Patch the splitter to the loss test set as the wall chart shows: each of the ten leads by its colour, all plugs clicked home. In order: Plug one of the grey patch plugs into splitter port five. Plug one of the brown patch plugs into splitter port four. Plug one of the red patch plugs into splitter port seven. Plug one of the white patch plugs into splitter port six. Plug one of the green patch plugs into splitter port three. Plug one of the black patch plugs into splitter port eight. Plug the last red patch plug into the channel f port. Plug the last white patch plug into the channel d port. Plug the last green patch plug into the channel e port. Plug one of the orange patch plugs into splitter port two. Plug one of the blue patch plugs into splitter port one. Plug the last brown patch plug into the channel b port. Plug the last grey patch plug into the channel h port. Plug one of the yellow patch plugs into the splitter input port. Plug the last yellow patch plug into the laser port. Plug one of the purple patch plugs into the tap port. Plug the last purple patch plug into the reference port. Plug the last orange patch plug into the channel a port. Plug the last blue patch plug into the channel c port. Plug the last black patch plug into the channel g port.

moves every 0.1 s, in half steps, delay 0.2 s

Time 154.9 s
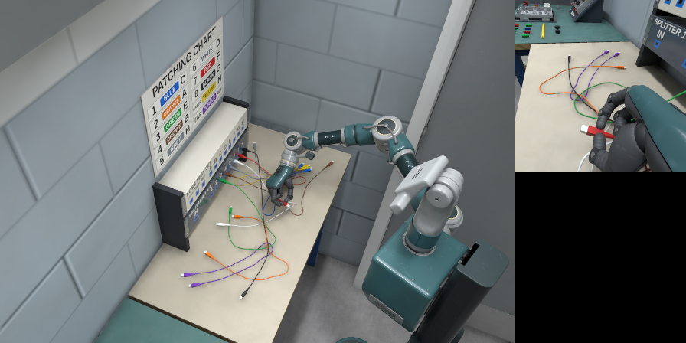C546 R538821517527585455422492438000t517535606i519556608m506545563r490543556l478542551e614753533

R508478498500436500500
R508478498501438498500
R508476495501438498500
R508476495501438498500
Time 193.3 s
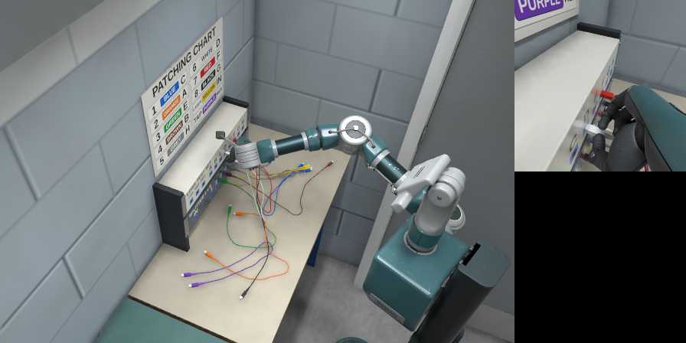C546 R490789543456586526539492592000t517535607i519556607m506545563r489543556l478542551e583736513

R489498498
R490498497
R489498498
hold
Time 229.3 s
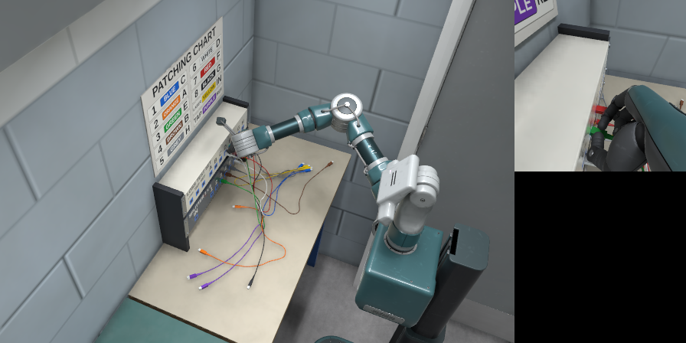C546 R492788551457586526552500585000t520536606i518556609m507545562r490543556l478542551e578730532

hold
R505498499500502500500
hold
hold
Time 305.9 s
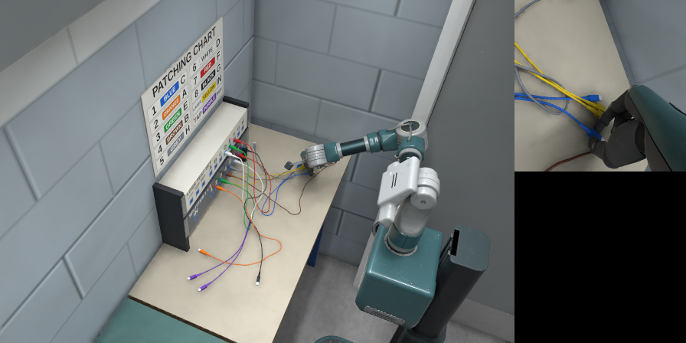C546 R567837572524597505478500598000t515536623i516557624m506544568r490542560l479540555e639760540

R502502497m500500497l500501498
Rr500501498
R501496498t501511497i502488496m500501498
R503486499501500498500t501513496i502487495l500500499
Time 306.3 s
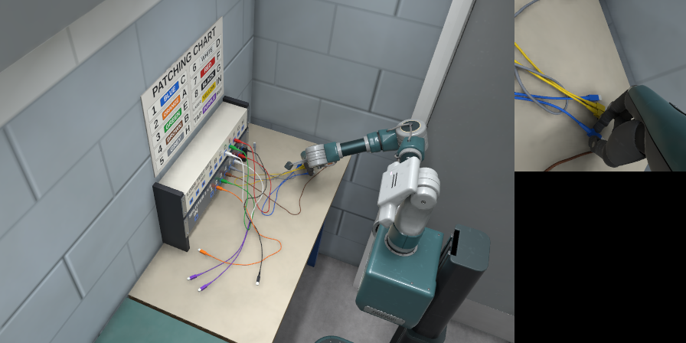C546 R567837572524597505478500598000t516537623i517557624m506544564r490543557l478542552e640760540

R507472504502502497500t501514495i502486494
R513456517503506488500
R517444529505510480500i501491496
R519440535505510477500i501491497
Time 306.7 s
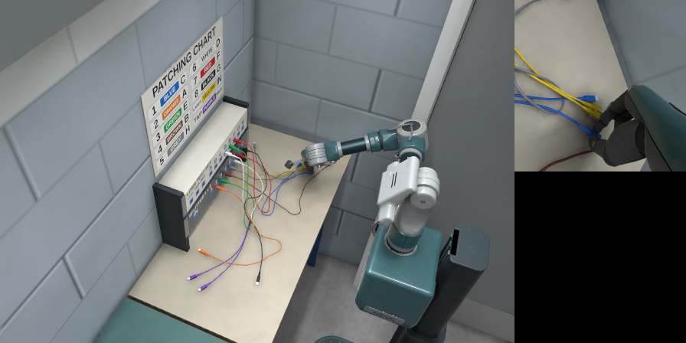C546 R568833573527596506479500598000t515542622i517552623m506545563r490543556l478542551e640759539

R518442532504508479500t500495502i499507503m500499511r500497510l501497509
R512460519503504488500t500498503i499503503
Rt500499502i499501502
R503498499t500503501i500497501
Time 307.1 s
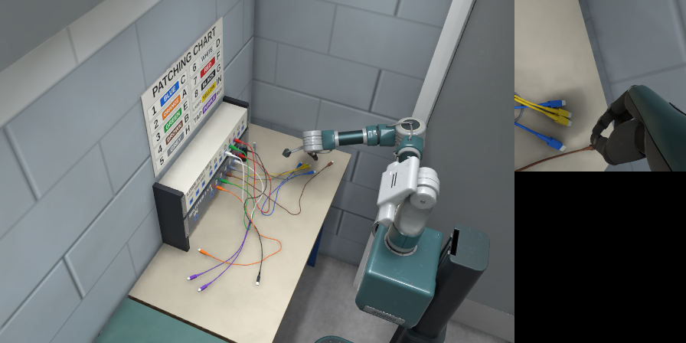C546 R572821581541591506485500599000t515540623i517554624m507544569r490541561l479539556e637758540

R501498498t500503499i500496499m500500501
Rt501510497i502490497m500500499r500500499l500501499
Rt502516494i503484493m500500497r500500497l501500497
Rl501500497
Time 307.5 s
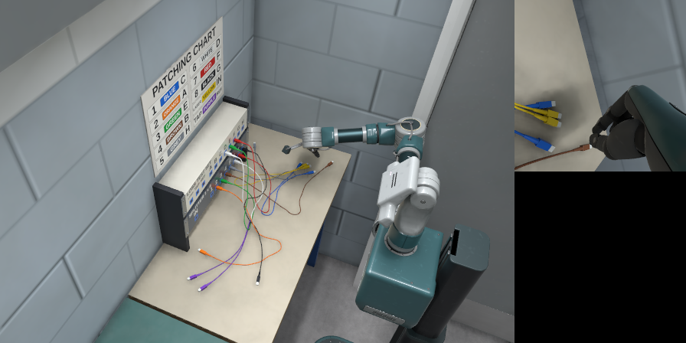C546 R573820581542591506485500599000t515541624i516553626m506544574r490540566l479539560e637758540

Rt501506498i501494498m500500497r500500497l501501497
Rt501504499i501497499m500500497r500500497l500500497
Rt501503499m500500497r500500497l500500498
Rm500500497r500501498l500501498
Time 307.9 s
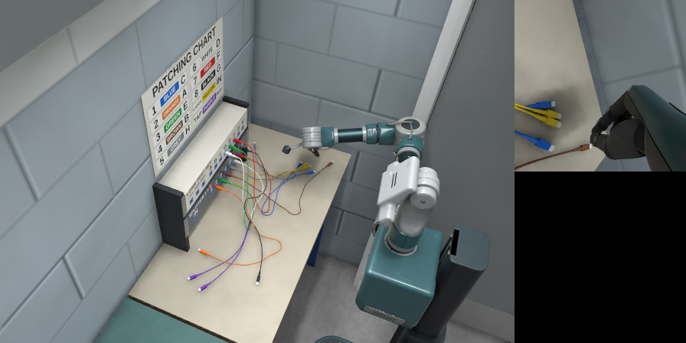C546 R573820581542591506485500599000t515542624i517552625m506544571r490540563l479539557e637758540

Ri500496499m500500499l500501499
Rl500501500
hold
hold
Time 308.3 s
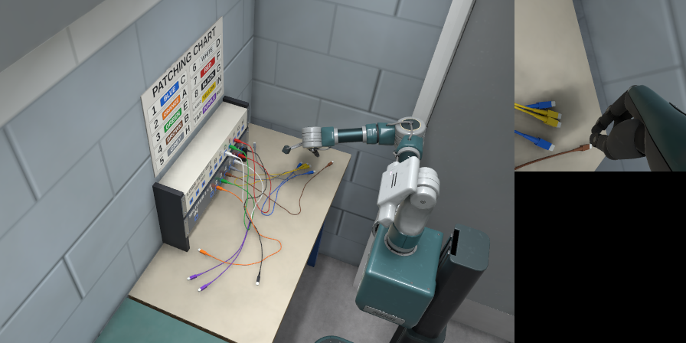C546 R573820581542591507485500599000t515542624i517553626m506544567r491541560l479540554e637758540

hold
Rt500503498
hold
Ri501497499
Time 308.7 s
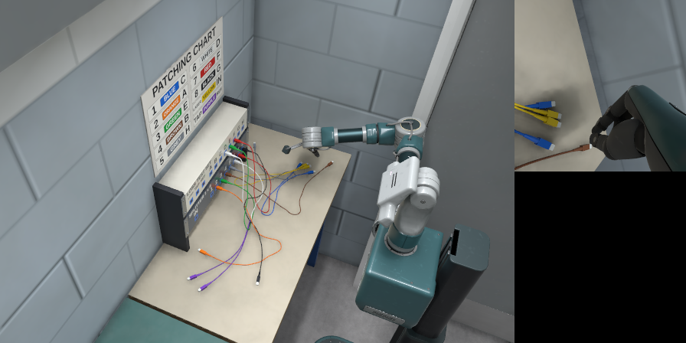C546 R573820581542591507485500599000t515542624i517553626m506544568r491541560l479541554e637758540

hold
hold
hold
hold
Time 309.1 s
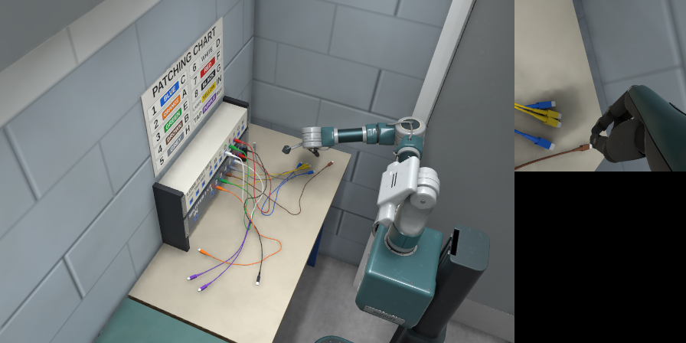C546 R573820581542591507485500599000t515541623i517553626m506544568r491541560l479541554e637758540

hold
hold
hold
hold
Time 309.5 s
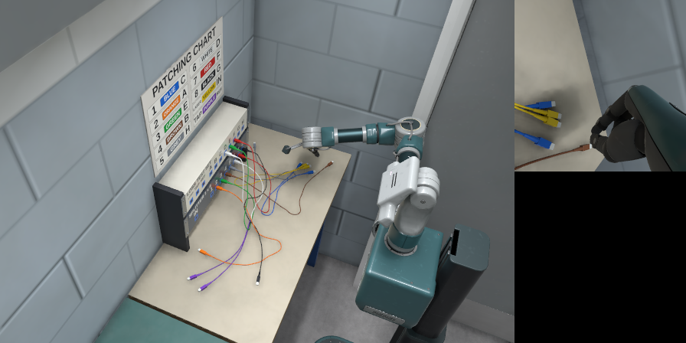C546 R573820581542591506485500599000t515541623i517553626m506544568r491541560l479541554e637758540

R500500496501510503500
R500502496499518506500
R499502495499526509500
R499504495500534512500
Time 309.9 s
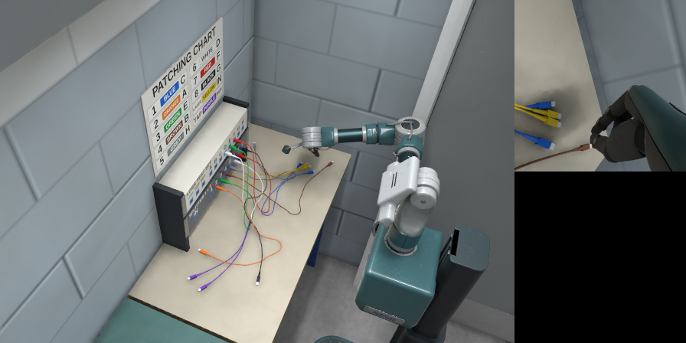C546 R573820581541591505490500599000t515541623i517553626m506544568r491541560l479541554e636758541

R499504495500536512500
R499504495501536510500
R499504495503536511500
R497504493503536511500
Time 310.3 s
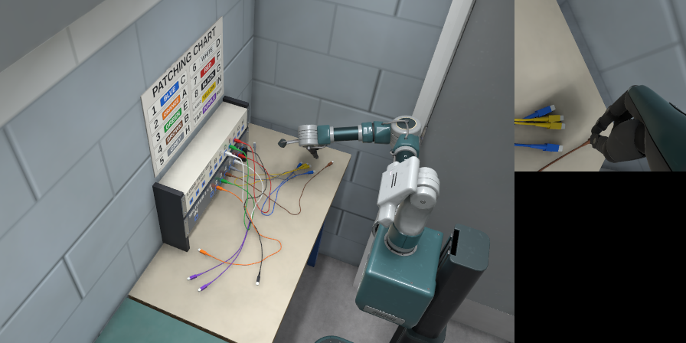C546 R572822580534594496510500599000t515541623i517553626m506544568r491541560l479541554e634758541

R500504493503536511500
R500504493504536509500
R499504495505536510500
R497504493505536510500
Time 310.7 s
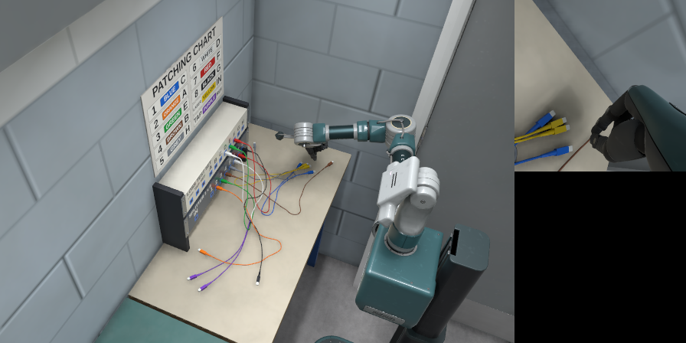C546 R571823579524597490540500592000t515541623i517553626m506544568r491541560l479541554e629758542

R499504495505536510500
R499504495506536509500
R499504495506536509500
R497504493508536507500
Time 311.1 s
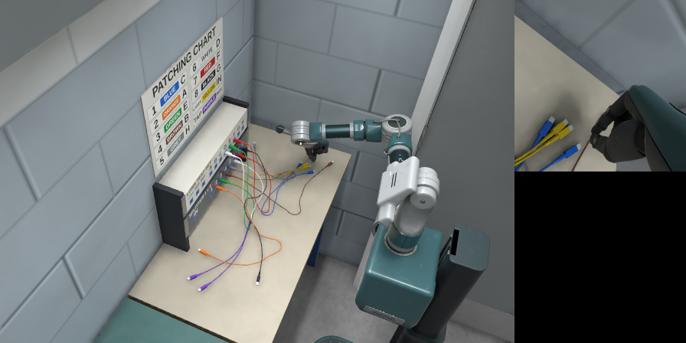C546 R570824578514598489563500578000t515541623i517553626m506544568r491541560l479541554e626758543

R499504495508536507500
R500504493509536508500
R499506495510536506500e484496504
R497508493509536505500
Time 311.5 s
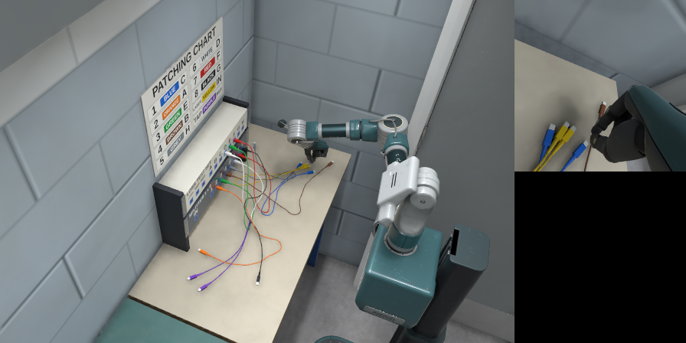C546 R569826578506600492581500558000t515541623i517553626m506544568r491541560l479541554e623758543

R497520493509534505500
R499534495510530503500
R499540497506518501500
R500538496
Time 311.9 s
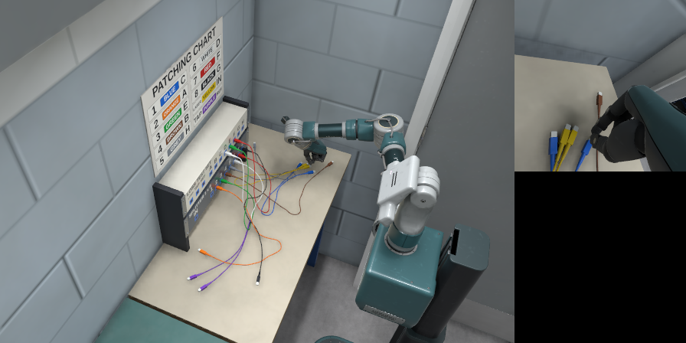C546 R568828577501600498592500538000t515541623i517553626m506544568r491541560l479541554e620758544

R502522497
hold
R501498498
hold
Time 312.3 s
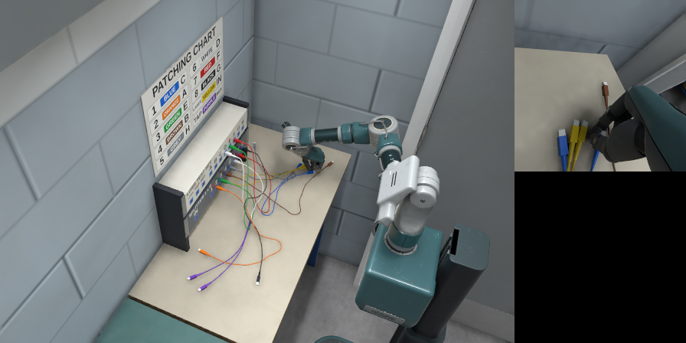C546 R568836577500600500595499531000t515541623i517553626m506544568r491541560l479541554e618760544

hold
hold
R506498487499512502500
R507498476499524502500
R511498470500532500500
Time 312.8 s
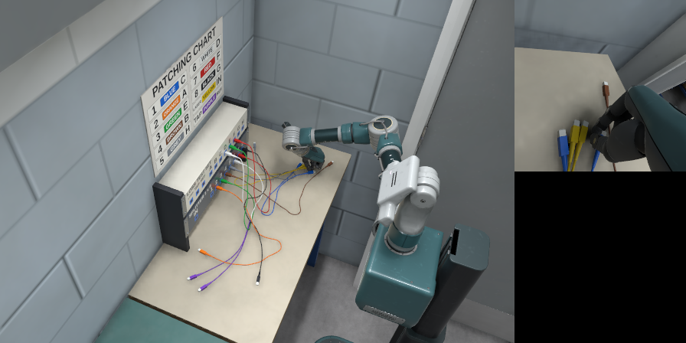C546 R568836576500600500596500528000t515541623i517553626m506544568r491541560l479541554e618760544

R511500467500536500500
R511500467500536500500
R506498466500536500500
R502498466497536501500
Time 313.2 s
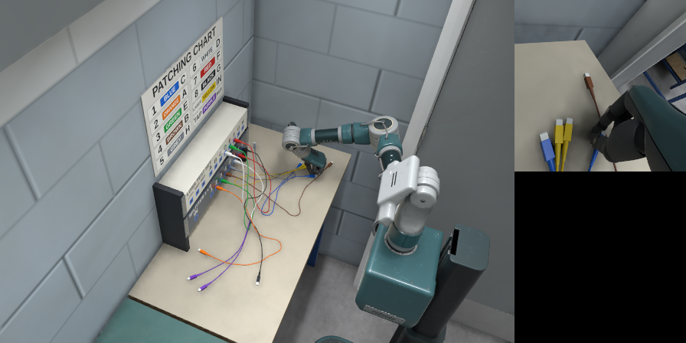C546 R570836571500600500600500506000t515541623i517553626m506544568r491541560l479541554e618761544

R502498466497536501500
R503498476500532500500
R504492486502530501500
R502478497506526501500
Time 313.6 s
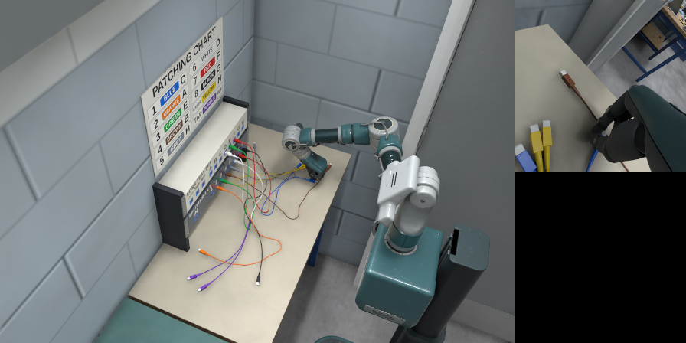C546 R571836564500600500597500478000t515541623i517553626m506544568r491541560l479541554e618762544

R503466507511524502500
R502460508512520503500
R500464507512518503500
R501478503
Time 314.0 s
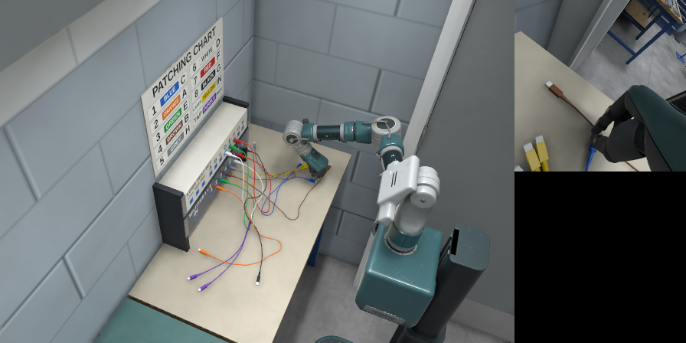C546 R571830565499600507592504461000t515541623i517553626m506544568r491541560l479541554e620760544

hold
R501498498500500500500
hold
hold
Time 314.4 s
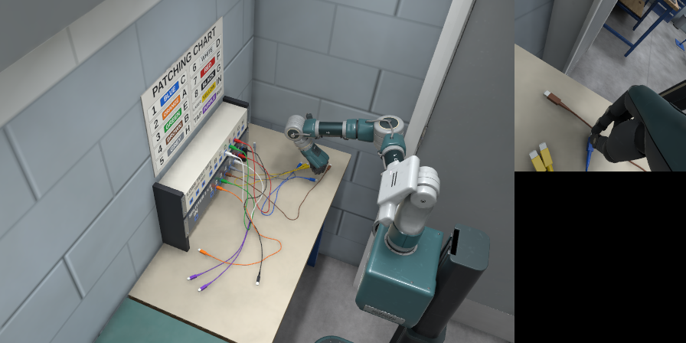C546 R571827566499600510590505457000t515541623i517553626m506544568r491541560l479541554e621760544

hold
hold
hold
hold
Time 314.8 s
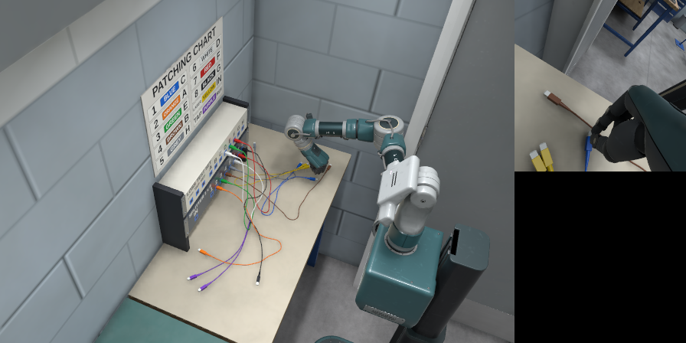C546 R571827566499600510590505457000t515541623i517553626m506544568r491541560l479541554e621760544

hold
Ri500498499
Rt500496501i499507501m500500501
Rt500480503i498523503m500500503r499500501l500500501
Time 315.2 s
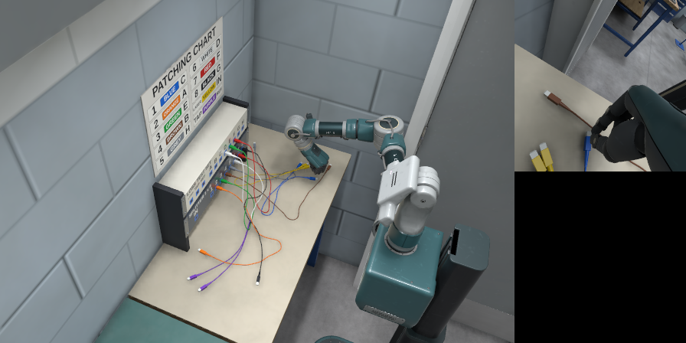C546 R571827566499600510590505457000t515541623i517553626m506544568r491541560l479541554e621760544

Rt499464504i498537502m500499505r500500502l500500502
Rt500453499i499537499m500500502r500500502l501498503
Rt501464496i500531495m500500502r500500502l500498503
Ri500518495m500500503r500500502l500499503
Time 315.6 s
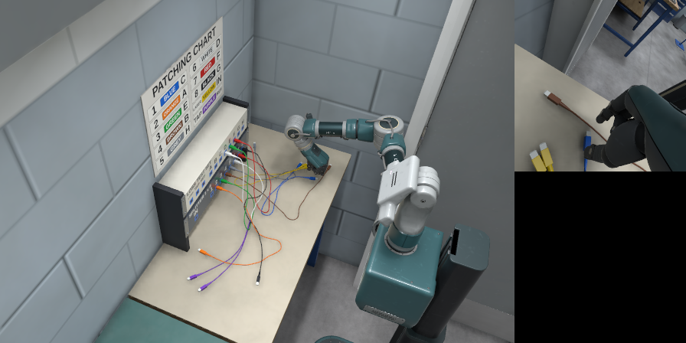C546 R571827566499600510590505457044t514507627i515588628m506543572r490541562l479540556e621760544

Ri500509497r500500502
Rr500500502
R502500497500502500500t500502501i500497501r500499502
R499500497503508499500t500509502i500491501
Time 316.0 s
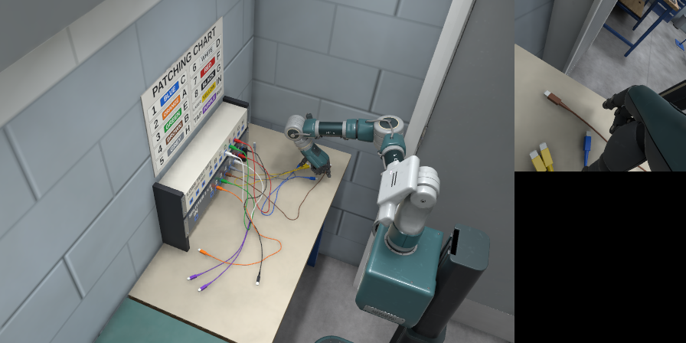C546 R571827566499600510590505457071t515488623i515603625m506543574r490541564l478539559e621760544

R497500498504514498500t500512501i500488500
R495502497505518496500t500513501
R495502497506520494500e485494502
R495502497508522495500t500505497i500494490
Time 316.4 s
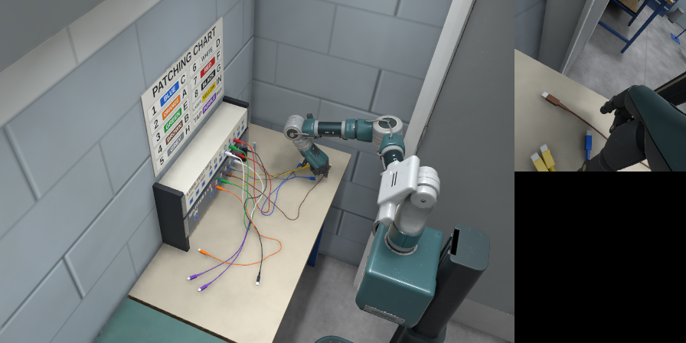C546 R571828566501599511587505451055t515498626i515591627m506543575r490540566l478539559e620760544

R493500496508524495500t500507491i501489483
R493502496506526494500t500512483i501489484
R492504498506526494500t500510485i501491491
R492504498507528492500t501510490i501490498
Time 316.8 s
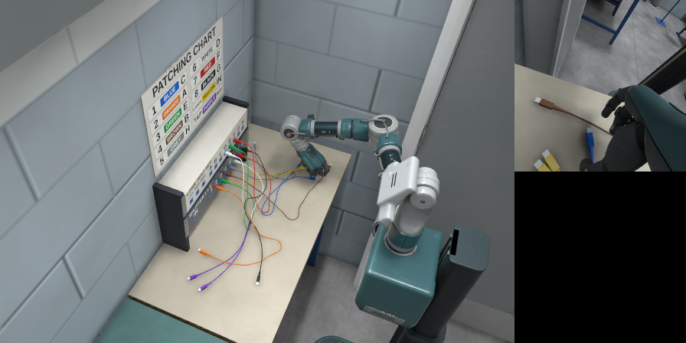C546 R569828566508598516576504435035t516511616i516578610m506543575r490540566l478539559e616760544

R493504496507530492500t501510496i501488500
R493504496505530491500t501510499i501489500
R492504498505530491500t501510500i501495500
R492504498506532490500i501497500
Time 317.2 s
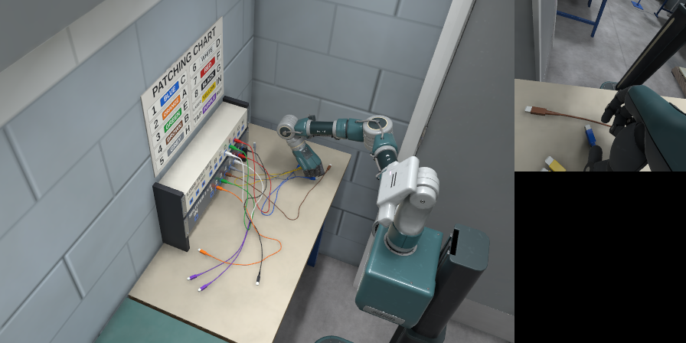C546 R568830566518597518561503420016t517523606i517565608m506543575r490540566l478539559e611761544

R492504498504532489500t500505500
R492504498503532490500t499495499i500497499m500500499
R492504498503532490500t500496499i500497499m500500497r500501498l501500498
R492504498503530490500t501502500i499500500m499500500r499500500l501500500
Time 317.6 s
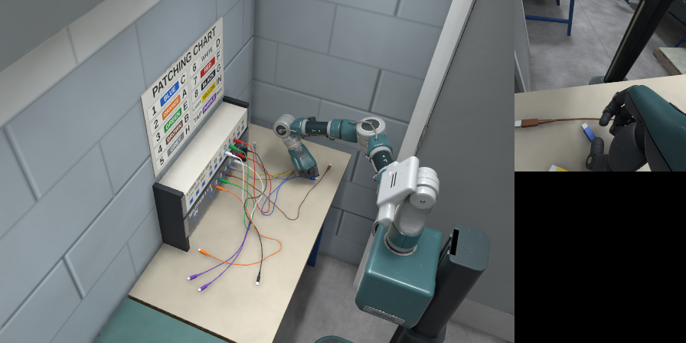C546 R566831566528595516543502410008t517531607i518562608m507543575r490540566l478539559e607762544

R492504498502530489500t501502500i500499500m499500500
R492502498502530489500t500502499m500500499r500500499l500500499
R493504496502530489500t500502500i500501500m500500501r500500501l500500501
R495504497501528491500t500502499i500499499m501500500r500501500l500501500
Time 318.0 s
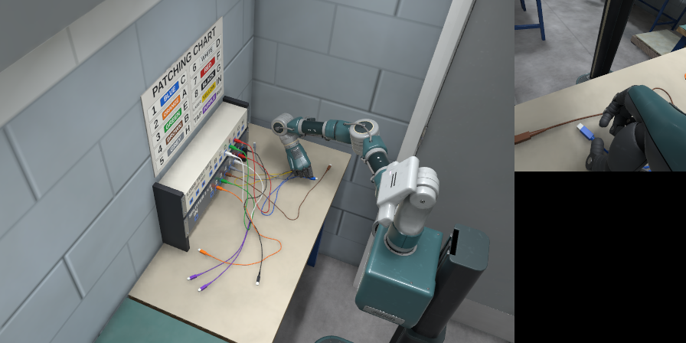C546 R565832566539592510521501402008t518529606i518561608m506543573r490540566l479539559e602764543

R495504497501526491500t500502500i500501500m500500502r500500501l500500501
R495502497501526491500t500501500
R495502497498524492500
R495502497498522492500
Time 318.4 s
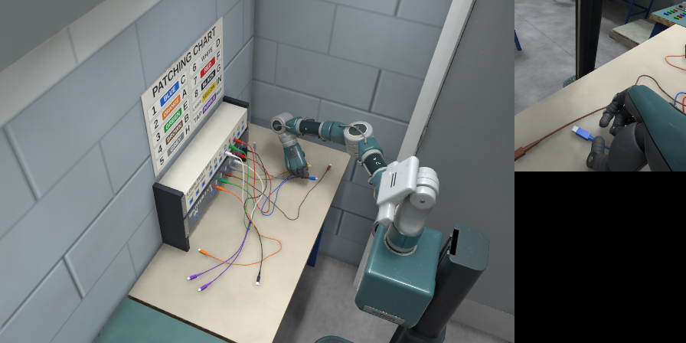C546 R563833565547588500499501400006t518532606i518561607m506543574r490540566l478539559e597767542

R497502498500520493500
R498502496499518495500
R499500497499514495500
R499500497499508497500
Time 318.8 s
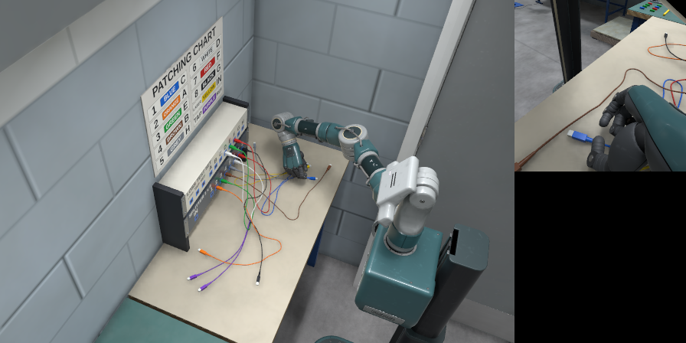C546 R562833565551585492483500401006t518532606i518562607m506543574r490540566l478539559e594769541

hold
hold
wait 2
R512504496497494501500e494500499
R524512496492488502500e493498496
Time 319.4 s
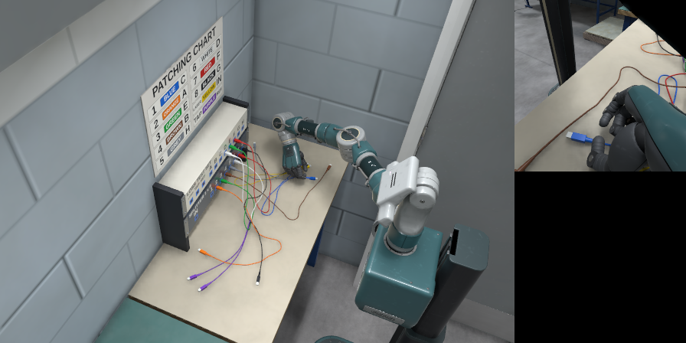C546 R562834565552585489480500402006t518532606i518562607m506543574r490540566l478539559e592770541

R531518495489484503500e490500497
R531522495490484501500e486506496
R524526496493488500500
R512524496
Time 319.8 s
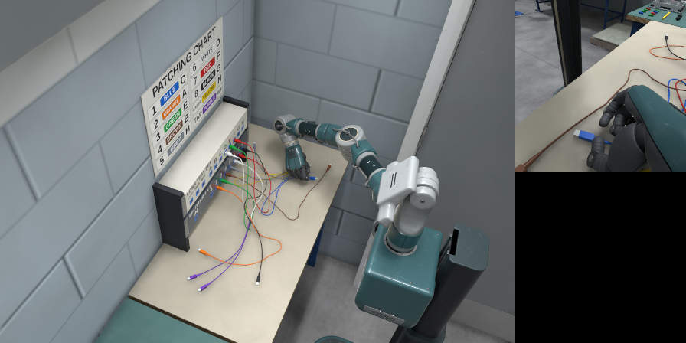C546 R566836565552585489487495401006t518532606i518562607m506543574r490540566l478539559e592769541

R505514496
R502504497500498500500
Rt499500501
R502502497500500500500
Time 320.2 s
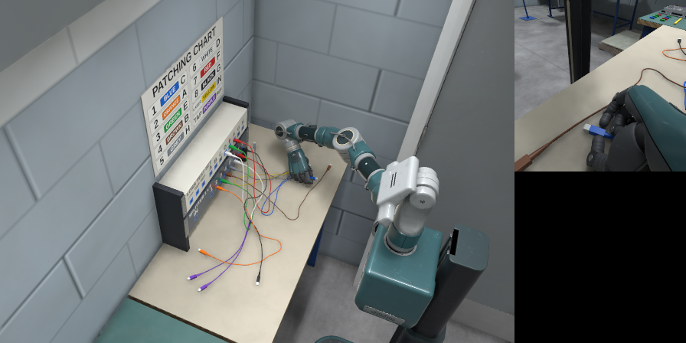C546 R569841565552585489492492401005t518532605i518562607m506543574r490540566l478539559e590771540

hold
Rt498499502
Rt498501502i500498501
R503500495t499504501i500496500
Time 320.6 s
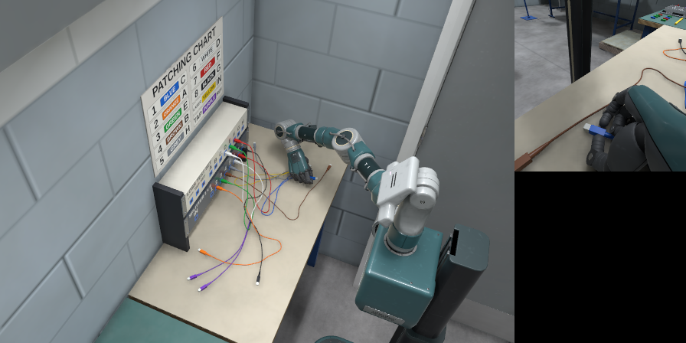C546 R569841565552585489493492401004t519533605i518562607m506543574r490540566l478539559e590771540

Ri500495500
Ri501495500
Rt499498500i500499499
Rt499502498i501496497m500500498r500500499l500500499
R503500495t499506497i501493496m500500497r500500497l501500497
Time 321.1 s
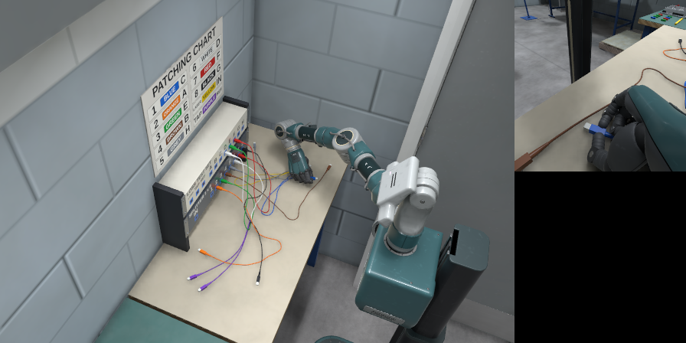C546 R569841565552585489493492401000t519536606i518558609m506543574r490540566l478539559e590771540

Rt500507497i502492496m500500497
Ri501493497m500500497r500500497l501501497
Rm500500497r500500497l501501497
Rm500500497
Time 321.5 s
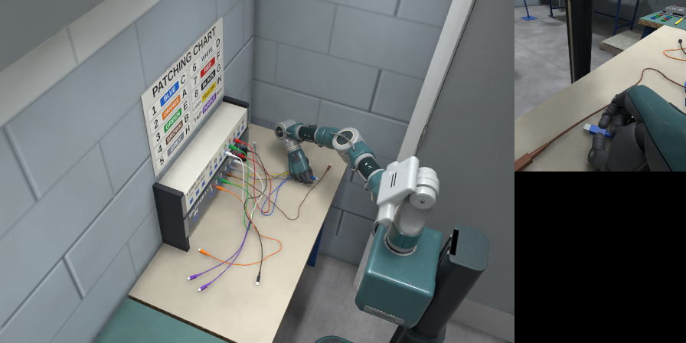C546 R569841565552585489493492401000t518536605i519557607m506543571r490540563l479539557e591771540

Rm500500497r500500497l500500498
hold
R502498497t500508496i502491495m500500497r500501497l500500498
R502494497t501512494i503488493m500500497l500501498
R500490496502500501500t500511495i502489494m500500497
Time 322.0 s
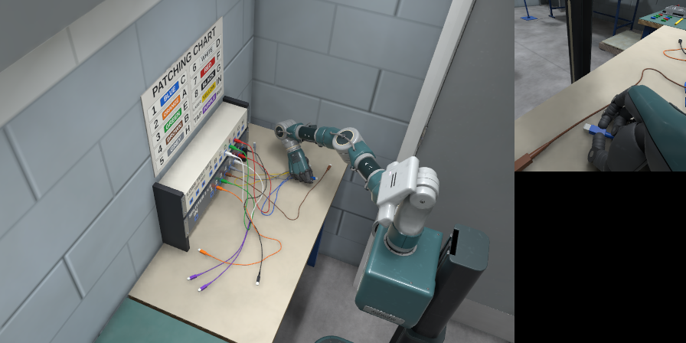C546 R569841565552585489493491401000t519536605i518557608m506543567r490540559l479540554e591771540

R502484497509498501500t500507497i501493496m500501498r500501498l500501499
R505480496516494500500t500505498i501494497l500501499
R514474504520484505500m500501499r499501499
R520470510521474508500m500501499r499502499
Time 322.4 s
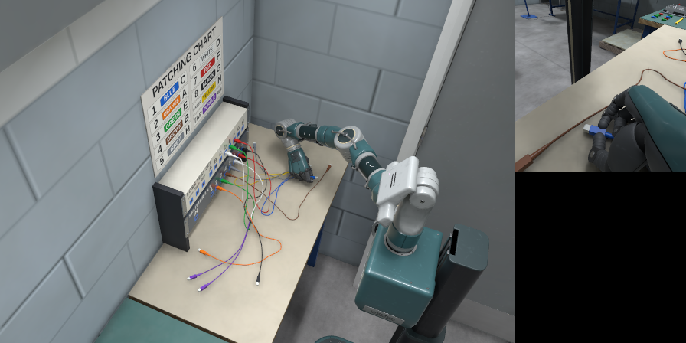C546 R569839565552585491494494400000t518536606i518557608m506544564r490541557l478541552e593769541

R522470513517466510500
R522474513514462511500
R523474516513462513500
R523472516512462512500
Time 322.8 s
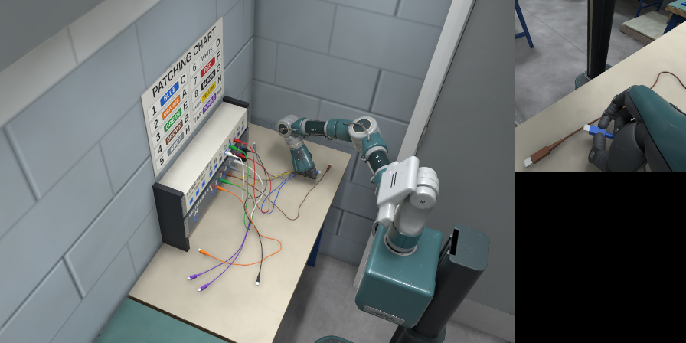C546 R573833569546588515514509401000t518536606i518557608m506545563r490543556l478542551e606759544

R519470519510462511500
R514468520508460510500
R510464522505460508500
R508462526504460505500
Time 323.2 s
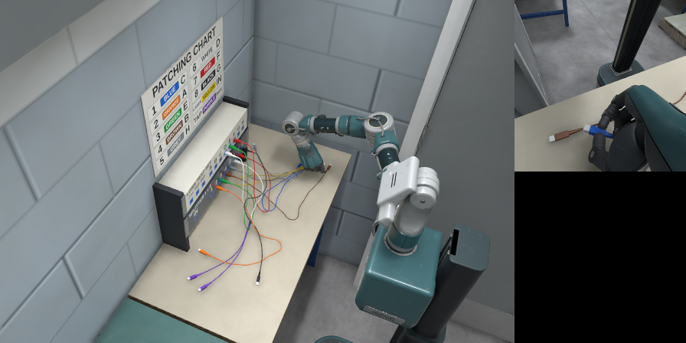C546 R576829573533589531537518409000t518536606i518557608m506545563r490543556l478542551e615757544

R504462528504460505500
R503460530502460504500
R503458530502460504500
R501458529503458502500
